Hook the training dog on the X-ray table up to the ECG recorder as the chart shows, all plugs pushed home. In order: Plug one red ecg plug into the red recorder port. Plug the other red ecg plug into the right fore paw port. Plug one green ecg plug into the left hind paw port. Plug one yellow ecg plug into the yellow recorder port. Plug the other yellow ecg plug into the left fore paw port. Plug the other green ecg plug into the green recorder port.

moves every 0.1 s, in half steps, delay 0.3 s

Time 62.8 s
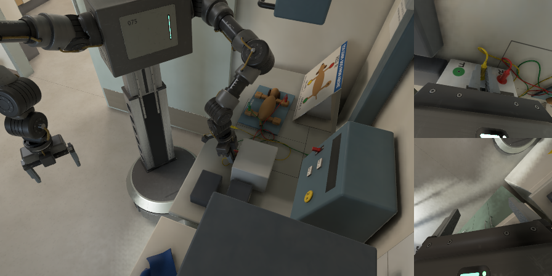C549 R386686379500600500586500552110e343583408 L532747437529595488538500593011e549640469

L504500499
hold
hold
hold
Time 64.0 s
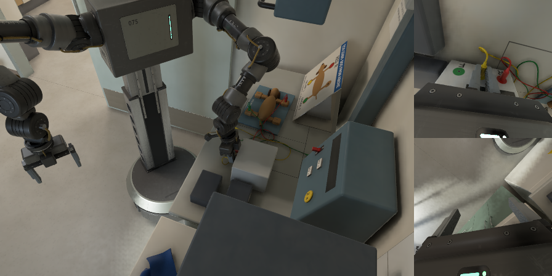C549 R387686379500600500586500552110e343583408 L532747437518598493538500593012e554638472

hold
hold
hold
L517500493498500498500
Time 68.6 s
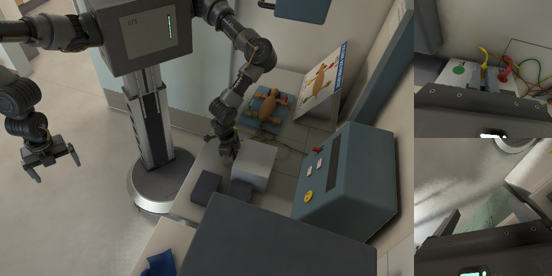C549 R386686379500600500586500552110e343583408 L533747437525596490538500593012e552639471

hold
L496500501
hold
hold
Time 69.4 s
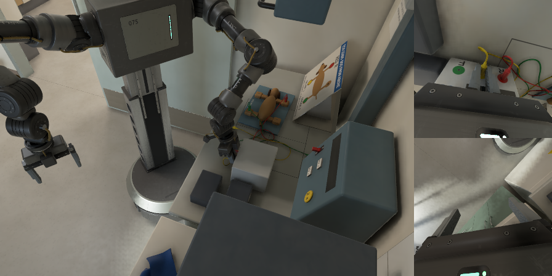C549 R387686379500600500586500552110e343583408 L533747437527596489537500593012e551639470

L500500502
hold
L496482503
L489448504
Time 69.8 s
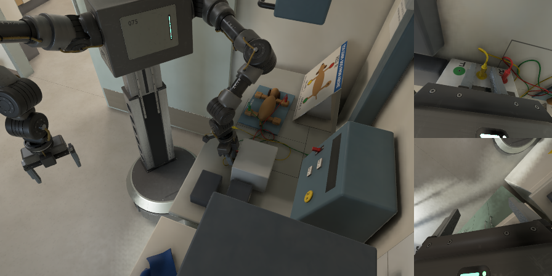C549 R387686379500600500586500552110e343583408 L532747437527596489538500593032e550639470

L478428512499492504500
L472436522498474511500
L469462530497458517500
L472486532498450521500
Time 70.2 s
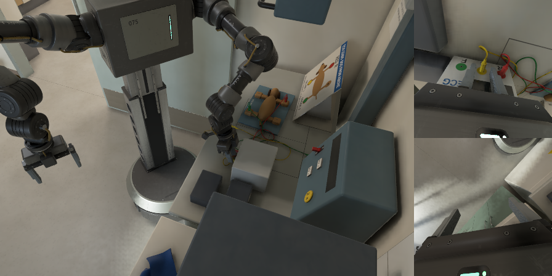C549 R387686379500600500586500552110e343583408 L531741437527596489537500593032e551636470

L476504535498446521500
L478510535500444520500e527514521
L480512534502444520500
L480512534504444520500
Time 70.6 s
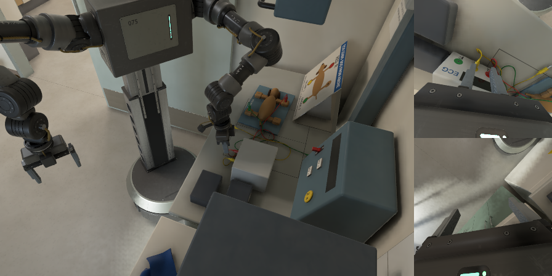C549 R387686379500600500586500552110e343583408 L525734443518598494509505599032e555631472

L483510536505442517500
L489508535507442517500
L491508536509444517500
L495506538511444514500
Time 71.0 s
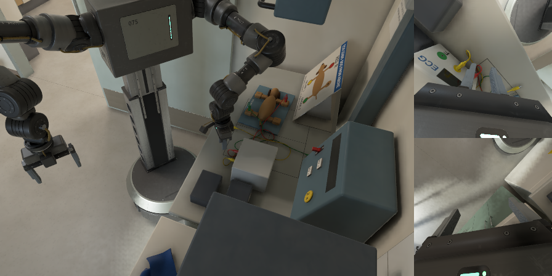C549 R387686379500600500586500552110e343583408 L521736450506600499469502595032e560635477

L499500539513444514500
L504496540513442512500
L510494541514442511500
L514492542518444511500
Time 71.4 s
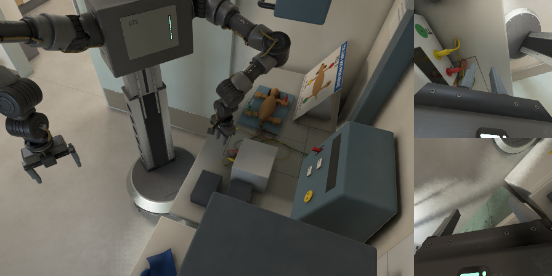C549 R387686379500600500586500552110e343583408 L519737457494600506435492575032e566640483

L520490541520444508500
L523490542520446508500
L523490542522446506500
L523490542522446506500
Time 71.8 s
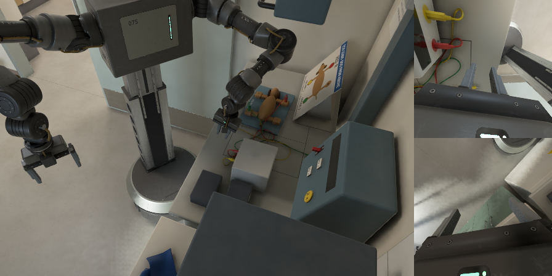C549 R387686379500600500586500552110e343583408 L521736466483598512412479542032e573642492

L522492540523446504500e525500544
L522496539523446502500e523500542
L519498537525446501500e521502543
L518500537525446501500e519508543
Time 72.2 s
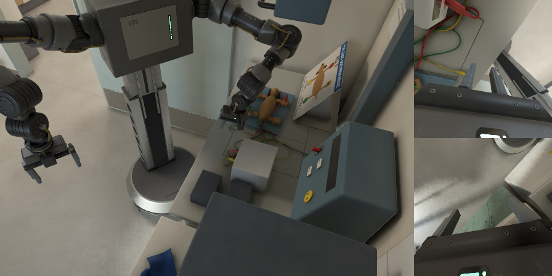C549 R387686379500600500586500552110e343583408 L526734474473595518404472502032e580643502

L518502537527446501500e517508544
L518504537526446499500e514510542
L518506537528446499500e514508542
L516510538528448499500
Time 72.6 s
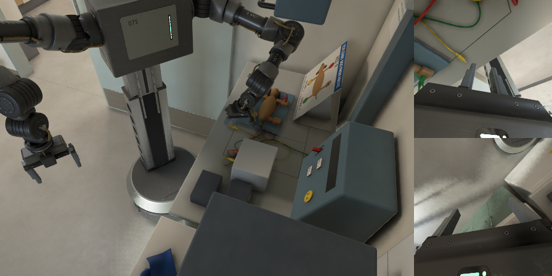C549 R387686379500600500586500552110e343583408 L529734482464591522411474462032e584644511

L515512536528450499500
L514516532526454499500
L512522528524462499500
L508528521518472498500
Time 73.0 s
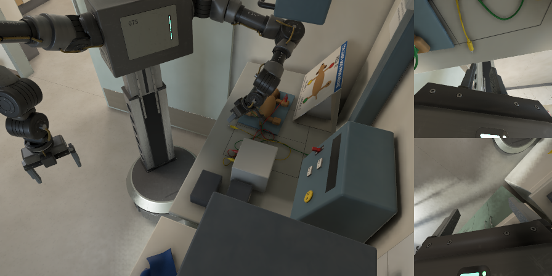C549 R387686379500600500586500552110e343584408 L533735489456587524432486428032e587646520

L505524513512482498500
L504514507
L500504502502498500500
hold
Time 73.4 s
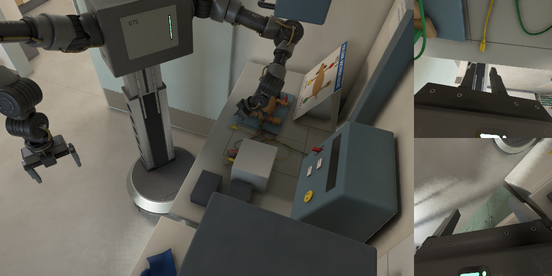C549 R387686379500600500586500552110e343583408 L535740494451583525452498412032e588649525

hold
hold
L503532504
L503564506
L504570507
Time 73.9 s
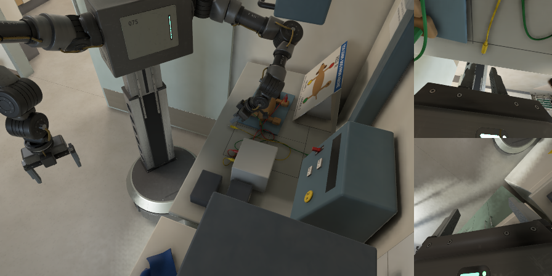C549 R387686379500600500586500552110e343583408 L535741495450583526454500411032e587650526

L502552502
L500532500
L500520500
L500510500
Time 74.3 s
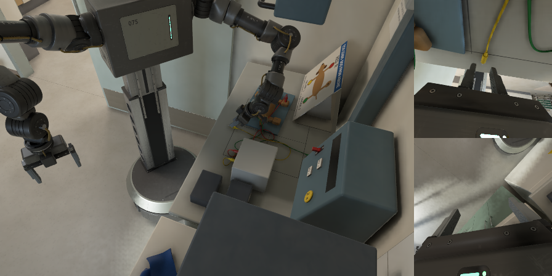C549 R387686379500600500586500552110e343583408 L536750496450583526454500411032e585656524

L500504500
hold
hold
L500500500500500500468
